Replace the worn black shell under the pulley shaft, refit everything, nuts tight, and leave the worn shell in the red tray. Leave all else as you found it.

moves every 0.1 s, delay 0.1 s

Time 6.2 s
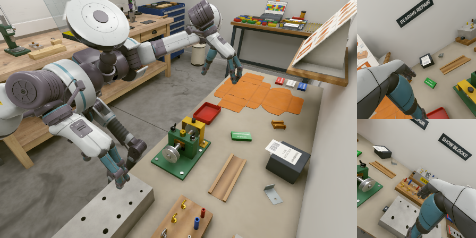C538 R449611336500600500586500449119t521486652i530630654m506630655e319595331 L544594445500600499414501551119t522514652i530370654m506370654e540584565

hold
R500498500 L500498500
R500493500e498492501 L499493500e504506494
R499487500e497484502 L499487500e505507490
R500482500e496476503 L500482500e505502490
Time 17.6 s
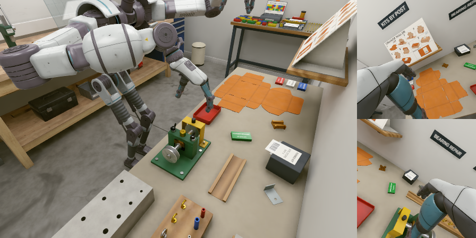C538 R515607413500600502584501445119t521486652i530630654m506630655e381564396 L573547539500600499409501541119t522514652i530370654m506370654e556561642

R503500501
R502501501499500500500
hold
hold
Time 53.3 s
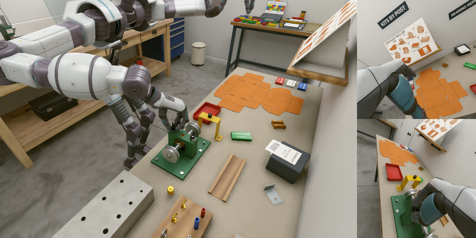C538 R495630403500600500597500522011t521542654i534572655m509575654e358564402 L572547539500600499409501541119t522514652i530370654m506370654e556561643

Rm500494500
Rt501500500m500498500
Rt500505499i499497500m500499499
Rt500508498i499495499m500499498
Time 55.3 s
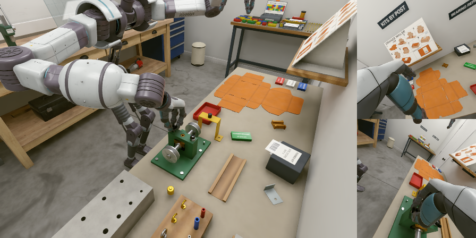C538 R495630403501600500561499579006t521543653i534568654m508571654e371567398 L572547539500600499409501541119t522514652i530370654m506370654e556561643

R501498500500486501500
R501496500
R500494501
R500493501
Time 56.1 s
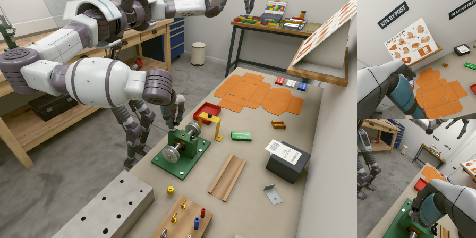C538 R495625403500600500547500588006t521543653i534568654m508571654e377568397 L572547539500600499409501541119t522514652i530370654m506370654e556561643

hold
R500498500
hold
hold
R503498494
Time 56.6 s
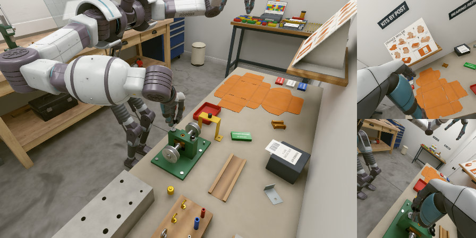C538 R495623403500600500547500588006t521543653i534568654m508571654e377568397 L572547539500600499409501541119t522514652i530370654m506370654e556561643

R506497487500501500500e509496498
R511495478e513498498
R515494470500502500500e520501497
R519495460500503501500e528502497
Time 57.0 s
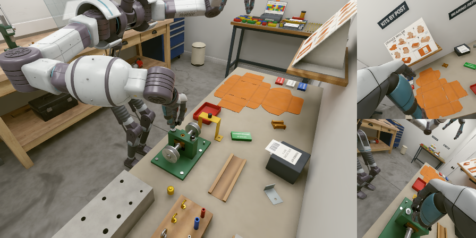C538 R497622399500600501548500588006t521543653i534568654m508571654e381567396 L572547539500600499409501541119t522514652i530370654m506370654e556561643

R522498453499503501500
R524503451499503500500
R523513454t500511497m500495498
R518521463499502500500
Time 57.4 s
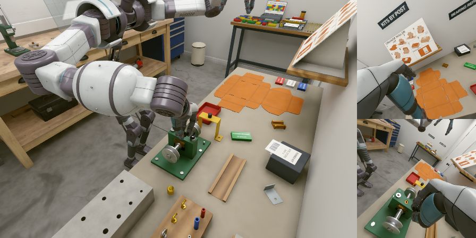C538 R506621379499600501551499586006t521543653i534568654m508571654e395569395 L572547539500600499409501541119t522514652i530370654m506370654e556561643

R513528473
R509537480498502500500e520508501
R508544482
R508546483
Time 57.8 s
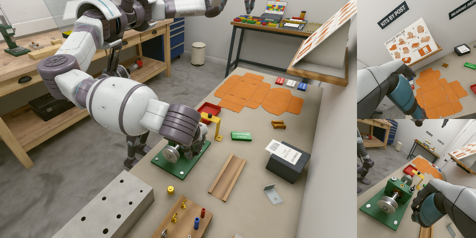C538 R513633366499600501553499585006t521543653i534568654m509571654e408573396 L573547539500600499409501541119t522514652i530370654m506370654e556561643

R508545485499501500500
R506538488
R504530492
R502521496
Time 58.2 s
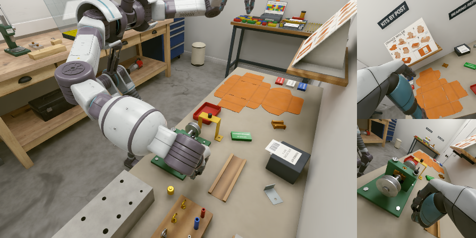C538 R516651360499600501555500584006t521543653i534568654m509571654e417580398 L573547539500600499409501541119t522514652i530370654m506370654e556561643

R501514499
R499507499
hold
hold
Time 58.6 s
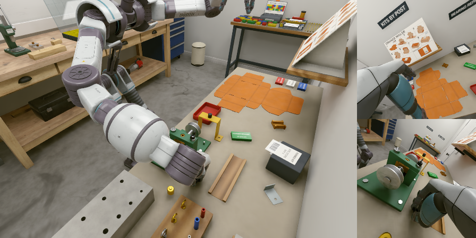C538 R516657359499600500554500584006t521543653i534568654m509571654e420583399 L572547539500600499409501541119t522514652i530370654m506370654e556561643

hold
R500503501
R500506501
R500507501e500499500
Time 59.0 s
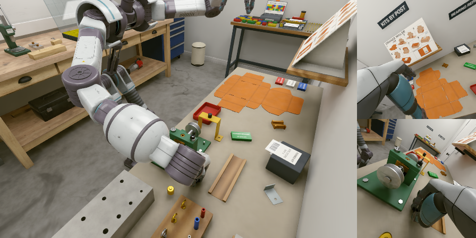C538 R516658359499600500555500584006t521543653i534568654m509571654e420584399 L572547539500600499409501541119t522514652i530370654m506370654e556561643

R501505500t500508498i499496499m500496498
Rt500503499i500499499m500499499
Rt500499500i500501500m500501500
hold
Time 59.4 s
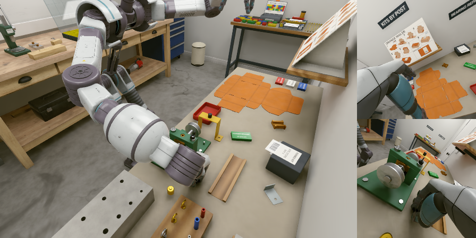C538 R516659359499600500555501584007t521542653i534568654m509572654e420583399 L572547540500600499409501541119t522514652i530370654m506370654e556561642

Rt500499500i500501500m500501500
Rt500499500i500502500m500501500
Rt500496500i500504500m500504500
Rt500491500i500511500m500509500
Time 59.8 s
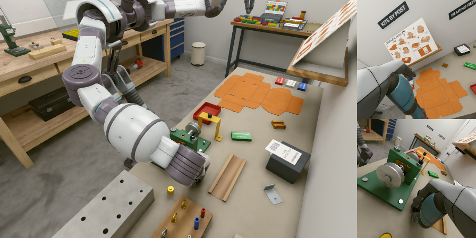C538 R517659359499600500555501584009t521542653i534569654m509573654e420583399 L572547540500600499409501541119t522514652i530370654m506370654e556561642

Rt500487500i501515500m500512500
Rt499486501i500516500m500512500
Rt499488502i499512501m501509501
Rt500496502i499505501m501503501
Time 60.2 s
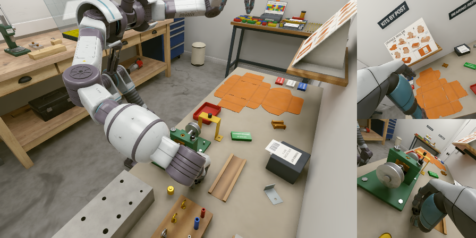C538 R517659359499600500555500584031t521533652i534584653m509584654e420583399 L572547540500600499409501541119t522514652i530370654m506370654e556561642

Rt500502501
Rt501508499i500497500m500496499
Rt501513497i500494499m499494498
Rt501514497i500494499m499494498
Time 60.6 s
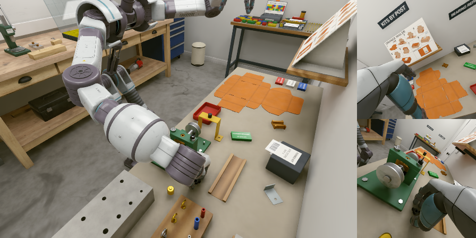C538 R517659359499600500555501584034t521532653i533587654m509586654e420583399 L572547540500600499409501541119t522514652i530370654m506370654e556561642

hold
Ri499495499m500498499
Rt500502500m500498500
Rt499488503i500499501m501502502
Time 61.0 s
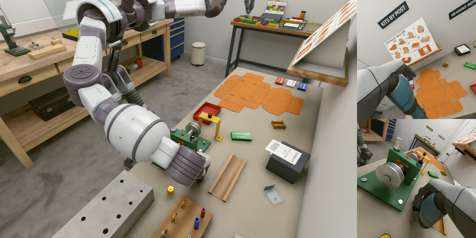C538 R517659359500600501555500584015t522546650i533582653m508580652e420583399 L572547540500600499409501541119t522514652i530370654m506370654e556561643

Rt499488503
R499502499i501500502
R499495499t500492501
R499486499500501500500t500492501i501501501m500502500
